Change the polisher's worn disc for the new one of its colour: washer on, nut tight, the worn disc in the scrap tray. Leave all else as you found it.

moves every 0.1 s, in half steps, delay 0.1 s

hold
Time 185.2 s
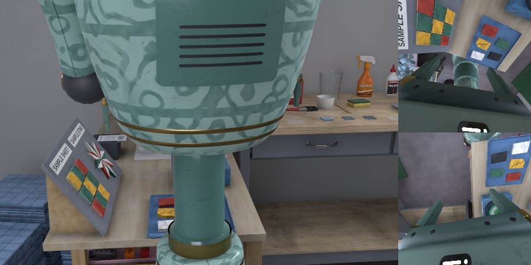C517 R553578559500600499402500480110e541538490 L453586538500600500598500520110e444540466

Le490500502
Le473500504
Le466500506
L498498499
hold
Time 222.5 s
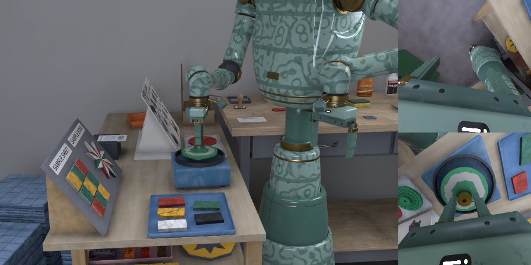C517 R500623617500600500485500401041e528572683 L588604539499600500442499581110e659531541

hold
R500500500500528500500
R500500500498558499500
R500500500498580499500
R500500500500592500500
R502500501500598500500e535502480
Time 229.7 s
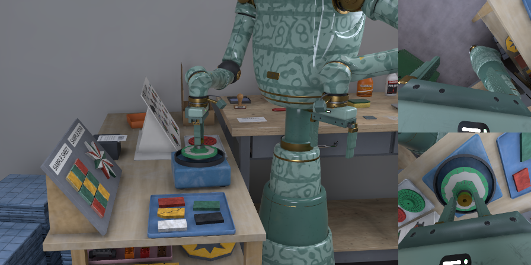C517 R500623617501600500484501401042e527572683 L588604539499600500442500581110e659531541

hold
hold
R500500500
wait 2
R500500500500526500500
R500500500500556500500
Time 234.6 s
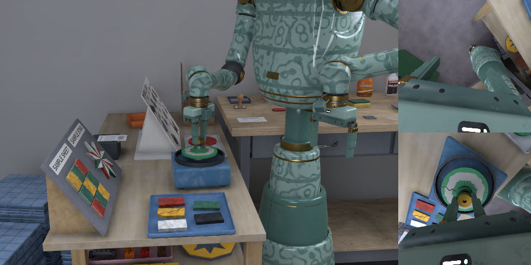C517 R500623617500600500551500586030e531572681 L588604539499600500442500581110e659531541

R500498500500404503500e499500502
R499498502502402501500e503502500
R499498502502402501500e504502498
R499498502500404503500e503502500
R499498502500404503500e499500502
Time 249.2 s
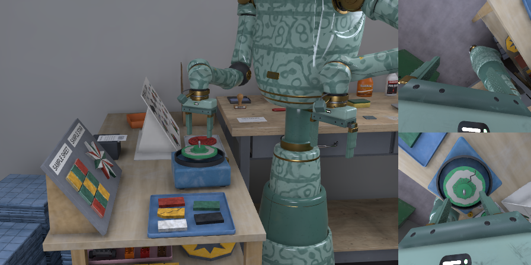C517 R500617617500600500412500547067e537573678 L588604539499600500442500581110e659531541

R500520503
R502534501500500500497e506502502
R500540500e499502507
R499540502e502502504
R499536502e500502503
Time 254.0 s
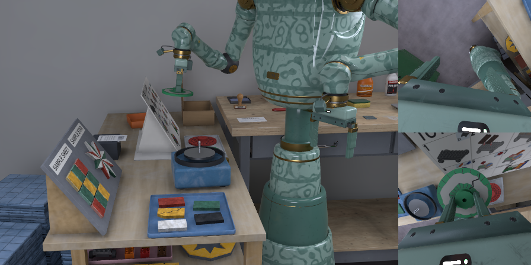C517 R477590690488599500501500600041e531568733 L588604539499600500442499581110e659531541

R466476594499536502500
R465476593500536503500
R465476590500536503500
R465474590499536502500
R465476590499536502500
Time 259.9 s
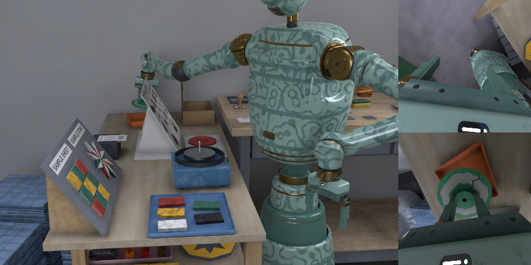C517 R430630797484598511599515508041e480580731 L588658540499600500442500581110e654572532

Re496500499 L500504500
L502500501
hold
R501500498
hold
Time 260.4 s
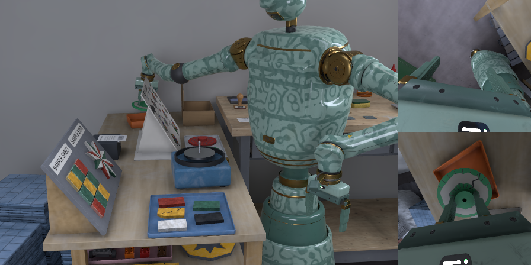C517 R430630797484598511599515508041e479580731 L588659540499600500442499581110e654572532

R500504503499500502500
R502518510496500505500
R503534515496500507500
R503546518495498509500
R503550515496498507500
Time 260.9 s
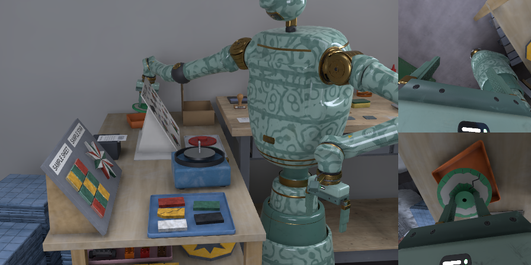C517 R430636799480598508598519508041e482581736 L588659540499600500442499581110e654572532

R502544510499500504500
R502538501
R501528498
R498520499
R500516500
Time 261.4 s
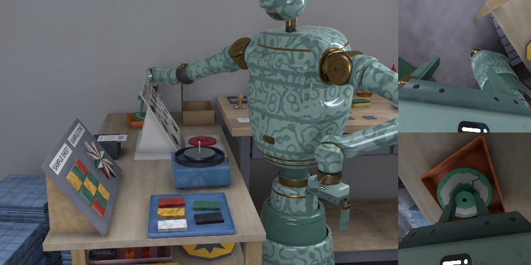C517 R430647801478597507597522508041e485582740 L588659539499600500442499581110e654572532

R500512500500500500524
hold
R500502500
hold
hold
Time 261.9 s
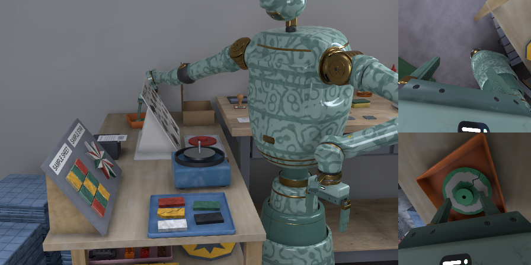C517 R430650801478597507597522508065e486582741 L588659540499600500442499581110e654572532

hold
R502484501
R502466501
R502448501
R503440500
R503450500
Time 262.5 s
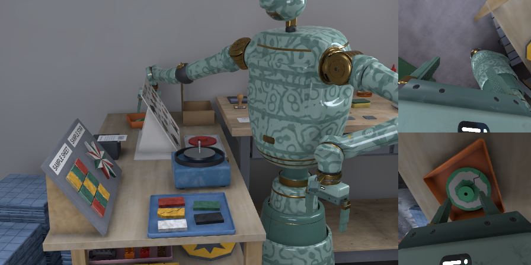C517 R430641801478597507597522508065e483581737 L588659539499600500442499581110e654572532

R502464501
R500482500
R500494500
hold
hold
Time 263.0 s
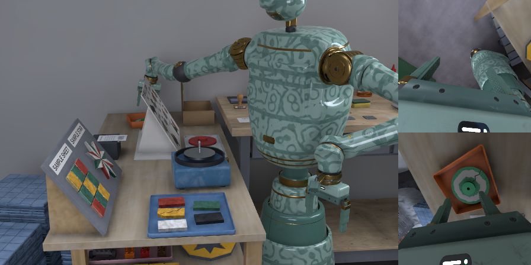C517 R430634801478597507597522508065e482579736 L588659540499600500442499581110e654572532

hold
R502494501e502494501 L500494500e500496500
R502484501e502480501 L500484500e502486501
R500474500e502466501 L500474500e503478503
R500466500499500502500e502458501 L502464501e503472505
R503456500e502454501 L502456501e505464504
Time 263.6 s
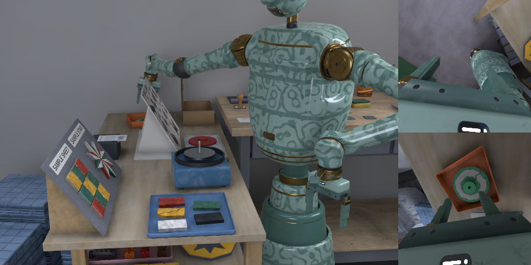C517 R430629801477597506597522508065e482573737 L588653539499600500442499581110e654568533

R500448500e501450498 L500450500e505458504
R500454500e502452501 L501454498e505462504
R500464500e503458503 L500464500e503468505
R500464500e504460501 L500464500e502470504
R500464500e504460501 L500464500e503470505
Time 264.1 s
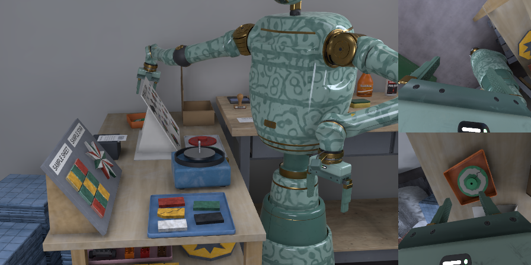C517 R430617801477597506597522508065e482560737 L588641539499600500442499581110e655558534

R500464500e506460502 L500466500e503470505
R500462500e504458501 L502462501e502466504
R502462501e504458501 L500460500e503466503
R500462500e504460501 L500464500e502466504
R500464500e504460501 L500464500e502468504
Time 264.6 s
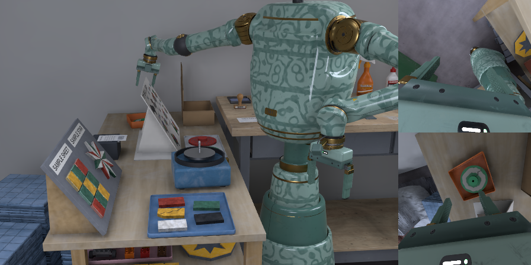C517 R430606801477597506597522508065e484548738 L588631539499600500442499581110e656549535

R501464498e504460501 L502464501e502468504
R502460501e504458501 L502462501e502464504
R502462501e503458503 L501464498e500464503
R500462500e503458503 L500462500e500464503
R500462500e503458503 L500460500e502464504
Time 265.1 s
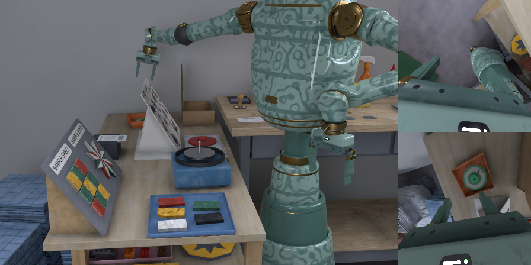C517 R430596801477597506597522508065e485537738 L588621539499600500442500581110e656539535

R500462500e503458503 L500462500e502464504
R500460500e502458501 L500462500e500464503
R500462500e502460501 L500462500e502464501
R500464500e502462501 L500464500e502464501
R500464500e503462500 L500464500e502464501
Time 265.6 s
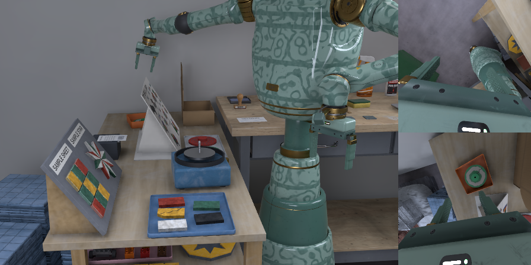C517 R430585801477597506597522508065e485525739 L588610539499600500442499581110e656529536

R500466500e502462501 L502466501e500466503
R501472498e503464503 L503472500e500470503
R500480500e505472504 L501482498e497478503
Re503484503 Le499490502
R500498500501500498500
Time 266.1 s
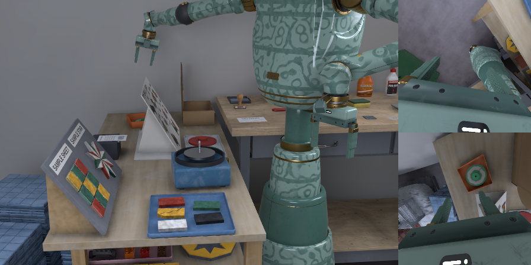C517 R430579801477597506597522508065e486517740 L588604539499600500442500581110e656522536

hold
hold
hold
hold
R502498501e507518504
Re513528503
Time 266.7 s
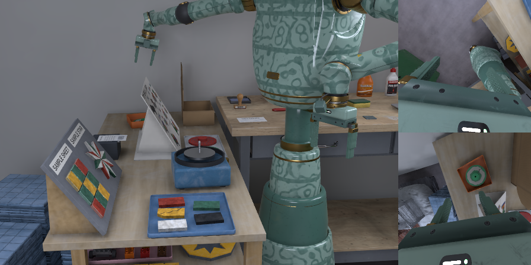C517 R430579801478597507597522508065e487519740 L588604539499600500442500581110e656522536

Re515528507
Re517524511
R502498501e517522514
Re517518514
hold
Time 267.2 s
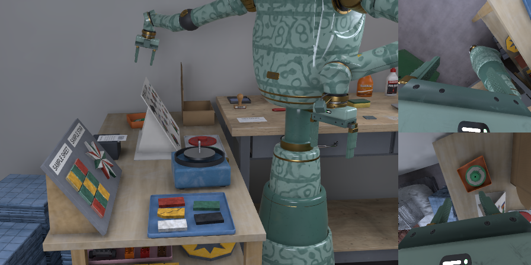C517 R430579801478597507597521508065e491525743 L588604539499600500442499581110e656522536

hold
R501500498
R511500483501492498500
R525500464503484497500e505566453
R538500438505474497500e516592440
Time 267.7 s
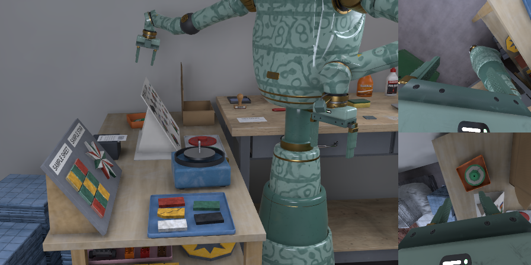C517 R433579797478597507597521514065e491533738 L588604540499600500442500581110e656522536

R551502420507466495500
R557502409506462492500
R558502408505460491500e556582461
R558504411505460491500e571576481
R557508412505460491500e582566498
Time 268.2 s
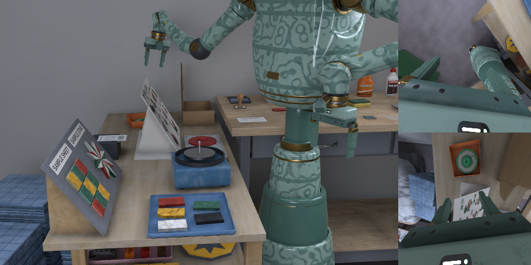C517 R448580773481598506587513548065e505558725 L588604539499600500442500581110e656522536

R552510416504462493500e591552518
R547512422502464494500e603534554
R551520420504462493500e605522561
R556528414502460491500e592516540
R554532412501460493500e577516517
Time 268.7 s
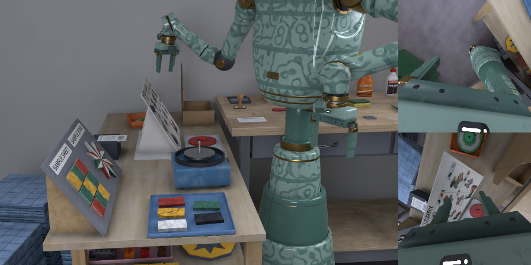C517 R463585750486599505564505576065e531567734 L588604540499600500442500581110e656522536

R553538414501460493500e565516499
R552542416502458491500e559520482
R552546418504460493500e555522468
R552548418502460494500
R551546420499460494500
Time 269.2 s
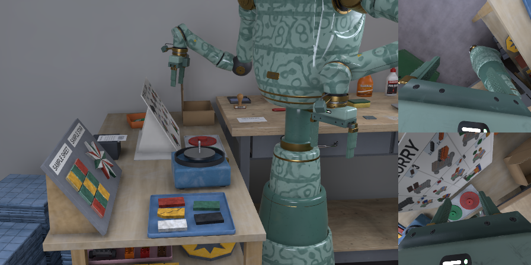C517 R478596727490599503531500595065e548573728 L588604539499600500442500581110e656522536

R551546420501460493500
R548546420501460493500
R549546419499460494500
R551546420499462494503
R551550420501460496500
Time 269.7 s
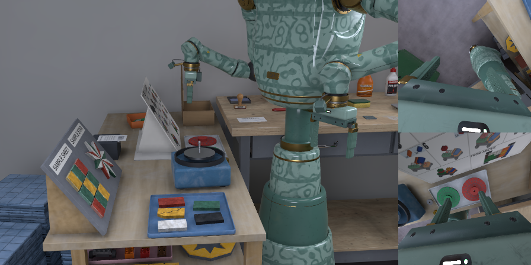C517 R492609705495600501493498600068e562576715 L588604539499600500442500581110e656522536

R549552421499458494500
R543558429499456494500e537494487
R539568437499454494500e528492507
R531580450500456497500e518494510
R520588467498460499500e512496502
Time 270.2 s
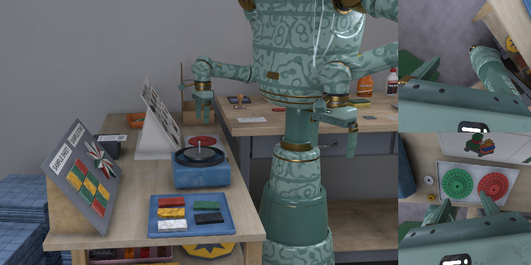C517 R504628687499600501452499588068e572575711 L588604539499600500442500581110e656522536

R511576483498470499500e505500497
R505552494499480502500
R500530500499488502500
hold
hold
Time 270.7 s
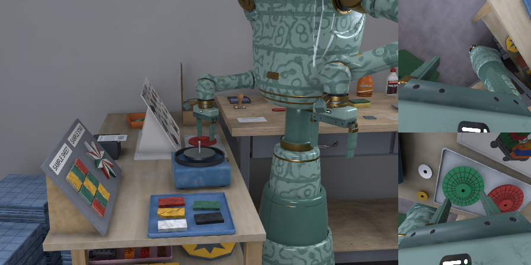C517 R506640684500600500437500578068e572575710 L588604539499600500442499581110e656522536

hold
R499500502
hold
R500504500500500500493
R501522496e495500503
R502538494500500500497e492502501
R501542496e492502501
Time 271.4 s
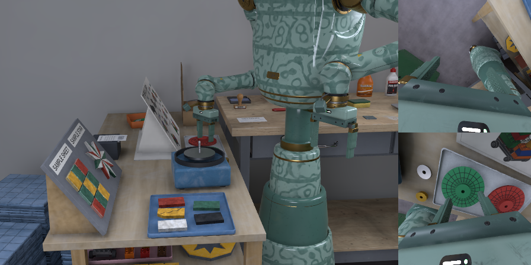C517 R506644684500600500437500578058e571575710 L588604539499600500442499581110e656522536

R503538497
R501534498
R501526498
R500512500
hold
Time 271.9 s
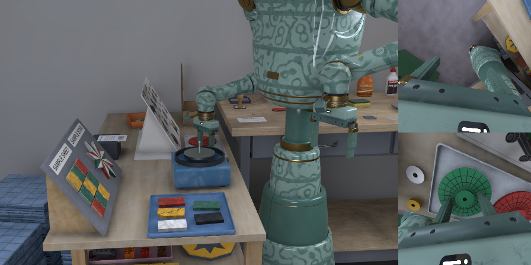C517 R506653683500600500437500578058e570576709 L588604539499600500442499581110e656522536

hold
R499500502500500500460
R500500500500500500460
R500498500500500500460
R500498500500500500490
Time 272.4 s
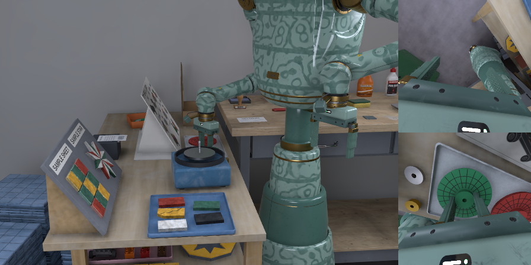C517 R506653683500600500438500578040e570576708 L588604539499600500442499581110e656522536

R499498502500500500490
R500498500500500500490
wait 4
R500482503
R500462503500498500500
R500438500500494500500
R501418498500492500500
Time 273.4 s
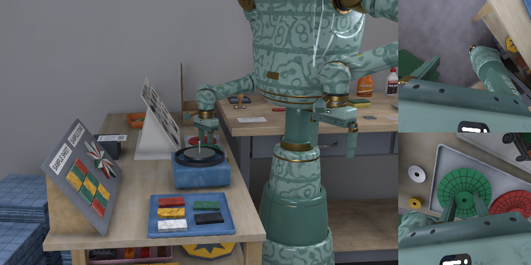C517 R506647683499600500437500577040e571575712 L588604539499600500442500581110e656522536

R500404500500490500500
R500398497500488500500
R500398490501488498500
R496402476500486497500e434498552
R492422447498486499500e415502528
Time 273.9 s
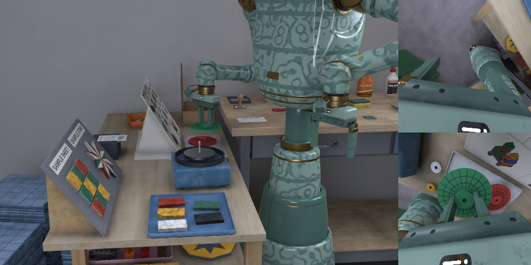C517 R506621682499600500429499570040e562574725 L588604539499600500442499581110e656522536

R491446420498486499500
R489470403500486500500
R487488396500488500500
R487496393498488499500
R487498393498488499500
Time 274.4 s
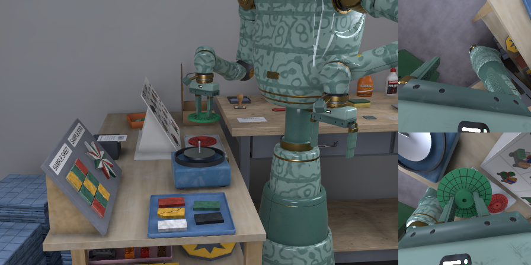C517 R504611658499600500420499560040e541576713 L588604539499600500442500581110e656522536

R489498395497490500500
R489496395499490502500
R489498395500488500500
R489500400498488499500
R492506418497490500500
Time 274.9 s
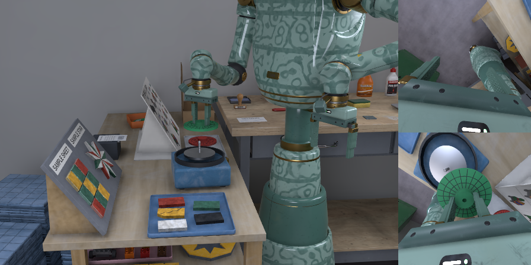C517 R501611630500600501414500551040e534574688 L588604539499600500442500581110e656522536

R494512441499492502500
R495520462
R497524479
R500514490
hold
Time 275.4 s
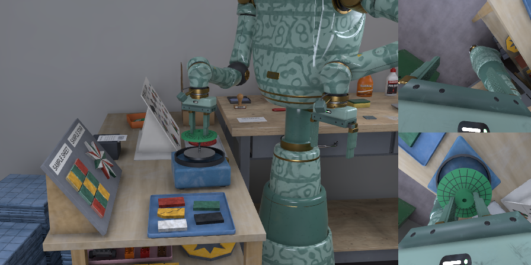C517 R500616617500600500412500548040e536573678 L588604539499600500442500581110e656522536

hold
hold
R500502500
R500506500
R500508500
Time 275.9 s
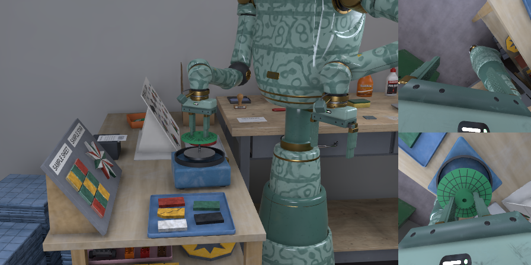C517 R500617617500600500412500547040e537573678 L588604539499600500442499581110e656522536

R500508500
R499508502
R499508502
R502508501
R502508501
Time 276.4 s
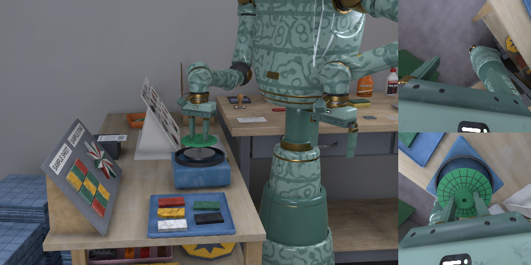C517 R500620617500600500412500548040e538573678 L588604539499600500442499581110e656522536

R500508500
R500508500e495502506
R500508500e492502509
R499508502
R500508500
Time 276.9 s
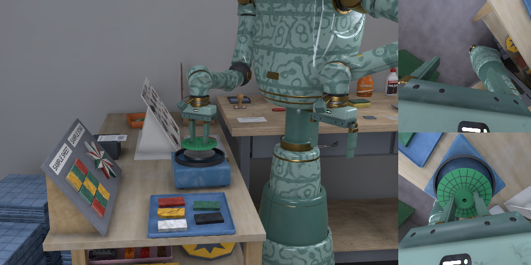C517 R500623617500600500412500547040e538573678 L588604539499600500442500581110e656522536

R502510501
R502508501
R499508502
R500508500
R500508500e496500505
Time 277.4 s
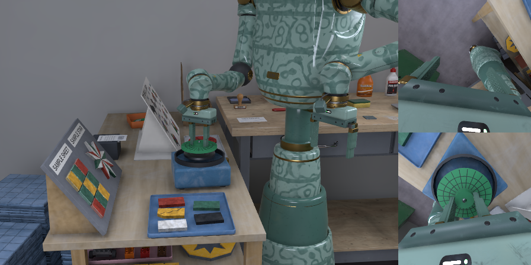C517 R500625617500600500412500548040e539573678 L588604539499600500442499581110e656522536

R500508500e492500506
R499508502
R500508500
R502508501
R502508501
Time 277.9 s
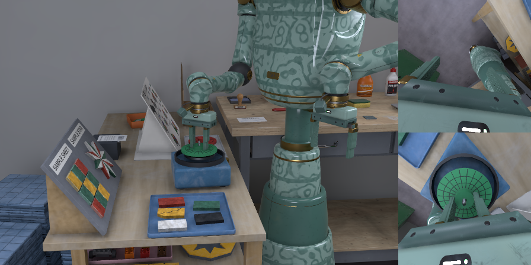C517 R500628617500600500412500548040e538573678 L588604539499600500442499581110e656522536

R500508500e496500505
R500506500e492500506
hold
hold
R499502502500500500518
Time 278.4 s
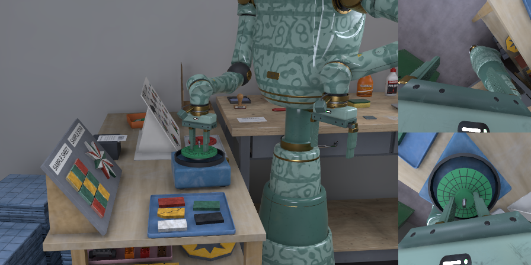C517 R500629617500600500412500547040e537573679 L588604539499600500442499581110e656522536

hold
R500500500
hold
R502496501
R502478501
R500460503500496500500
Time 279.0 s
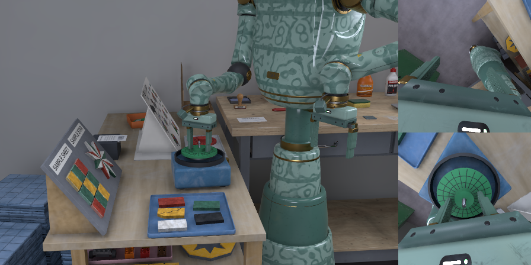C517 R500628617500600500412500548058e537573679 L588604539499600500442499581110e656522536

R502448520500486500500
R506448544500476500500
R512464567500470500500
R517480586500466500500 L500498503
R518490598501466498500
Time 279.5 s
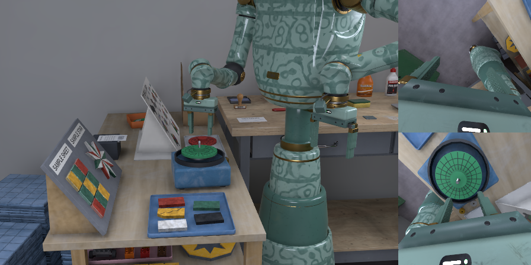C517 R502617631499600499404499526058e532575696 L588604539499600500442499581110e656522536

R518496601501466498500
R517512589501466498500
R513532575503466500500e539500563
R508556553503466500500e566508526
R505576535500466500500e578512497
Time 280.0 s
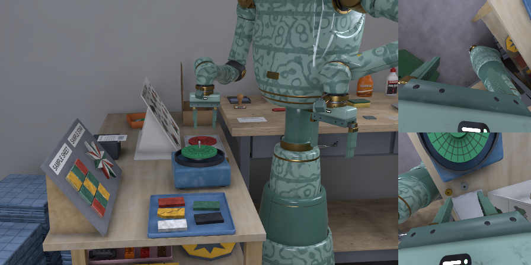C517 R505623653500600499400500494058e540576716 L588604540499600500442500581110e656522536

R503586518500468500500e563510480
R502588507502470501500e551508467
R502572501502478501500e531506469
R501548498502486501500
R500522500
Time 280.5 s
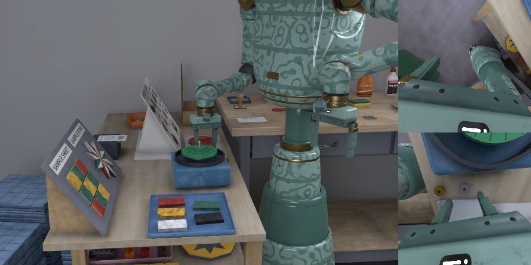C517 R506643655500600500404500470058e552578710 L588604539499600500442500581110e656522536

R500506500499498502500
hold
R500498500500500500500
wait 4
R499500502
hold
hold
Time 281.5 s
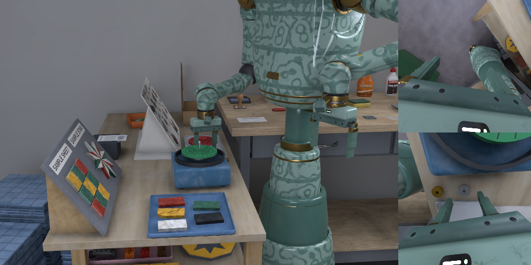C517 R506644655500600499405500470058e552578710 L588604540499600500442499581110e656522536

hold
R500518500500500500495
R502536501500500500493e515500479
R504542501e516500477
R504538501e508502484
R500534500e504502485
